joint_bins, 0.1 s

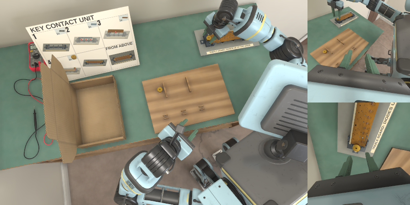R joints 124 23 -71 58 -99 99 119, 681 -197 77, 7 8 -99, -99 -8 -8, 40. L joints 99 49 -9 128 -61 94 2, 367 185 268, 14 -78 -61, -98 -18 0, 40. Torso joints 284. Base. Camera 352 355 1049, 20 -14 -97, -55 -83 1

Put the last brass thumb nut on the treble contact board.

127 132 131 140 130 123 114 94 128 128 128 128 128 128 128 92 128 128 128 128
